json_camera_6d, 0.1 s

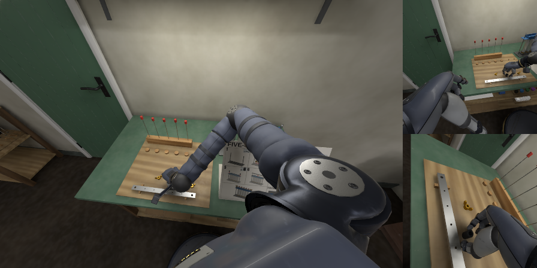R -150 252 672, 0 68 73, -65 -56 51, 14, tips 15 26 124, 15 67 126, 7 44 74, -10 40 66, -21 39 60. L -480 235 270, 49 56 66, 9 73 -68, 72, tips 15 12 123, 16 -105 124, 6 -43 74, -10 -40 66, -22 -39 60. Base. Head -35 47. Camera 690, 0 -68 -73
{"right": {"position": [-0.150, 0.252, 0.672], "rotation": [-0.756, 0.478, -0.447, -0.654, -0.557, 0.512], "gripper": 0.014, "thumb": [0.015, 0.026, 0.124], "index": [0.015, 0.067, 0.126], "middle": [0.007, 0.044, 0.074], "ring": [-0.010, 0.040, 0.066], "little": [-0.021, 0.039, 0.060]}, "left": {"position": [-0.480, 0.235, 0.270], "rotation": [0.865, -0.394, -0.310, 0.088, 0.728, -0.680], "gripper": 0.072, "thumb": [0.015, 0.012, 0.123], "index": [0.016, -0.105, 0.124], "middle": [0.006, -0.043, 0.074], "ring": [-0.010, -0.040, 0.066], "little": [-0.022, -0.039, 0.060]}, "base": [0.000, 0.000, 0.000], "head": [-0.609, 0.820]}

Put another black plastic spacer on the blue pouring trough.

{"right": {"position": [-0.150, 0.252, 0.672], "rotation": [-0.757, 0.477, -0.447, -0.654, -0.558, 0.512], "gripper": 0.009, "thumb": [0.015, 0.032, 0.124], "index": [0.015, 0.061, 0.126], "middle": [0.007, 0.044, 0.074], "ring": [-0.010, 0.040, 0.066], "little": [-0.021, 0.039, 0.059]}, "left": {"position": [-0.480, 0.235, 0.270], "rotation": [0.865, -0.394, -0.310, 0.088, 0.728, -0.680], "gripper": 0.072, "thumb": [0.015, 0.012, 0.123], "index": [0.016, -0.106, 0.124], "middle": [0.006, -0.043, 0.074], "ring": [-0.010, -0.040, 0.066], "little": [-0.022, -0.039, 0.060]}, "base": [0.000, 0.000, 0.000], "head": [-0.608, 0.820]}
